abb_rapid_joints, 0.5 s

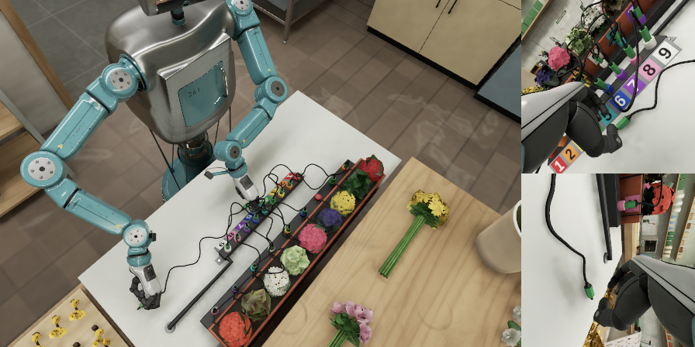R joints 55 79 -80 97 13 -52 45, 463 -592 889, 0 -67 -74, 100 0 1, 12, tips 18 28 106, 18 66 108, 6 44 74. L joints 65 -11 -84 73 21 -87 78, 470 -133 885, 0 5 -100, -100 7 0, 11, tips 17 -28 107, 18 -66 108, 6 -44 75. Torso joints 337. Base. Camera 790 -507 1945, -30 40 -87, 74 67 5
T_ROB_R: MoveAbsJ [55.0,79.2,-80.3,97.4,12.6,-52.0,45.3], vmax, fine, tool0;
T_ROB_R: g_MoveTo 11.6;
T_ROB_R: Set_thumb [17.6,28.1,106.5];
T_ROB_R: Set_index [17.6,65.8,107.7];
T_ROB_R: Set_middle [6.2,43.6,74.1];
T_ROB_L: MoveAbsJ [64.7,-11.3,-84.4,73.3,20.7,-86.7,78.1], vmax, fine, tool0;
T_ROB_L: g_MoveTo 11.4;
T_ROB_L: Set_thumb [17.2,-28.5,106.6];
T_ROB_L: Set_index [17.8,-65.8,107.8];
T_ROB_L: Set_middle [6.0,-44.0,74.6];
Set_torso [336.8];
Set_base [0.0,0.0,0.0];

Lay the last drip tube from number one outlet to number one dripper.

T_ROB_R: MoveAbsJ [52.6,75.9,-80.8,93.2,9.4,-51.2,48.5], vmax, fine, tool0;
T_ROB_R: g_MoveTo 11.8;
T_ROB_R: Set_thumb [17.8,28.0,106.3];
T_ROB_R: Set_index [17.8,65.5,107.4];
T_ROB_R: Set_middle [6.1,43.9,74.1];
T_ROB_L: MoveAbsJ [62.1,-14.2,-88.6,69.6,13.1,-85.8,84.3], vmax, fine, tool0;
T_ROB_L: g_MoveTo 11.3;
T_ROB_L: Set_thumb [17.2,-28.2,106.5];
T_ROB_L: Set_index [17.3,-65.7,107.7];
T_ROB_L: Set_middle [5.8,-43.3,74.5];
Set_base [0.0,-0.1,0.0];
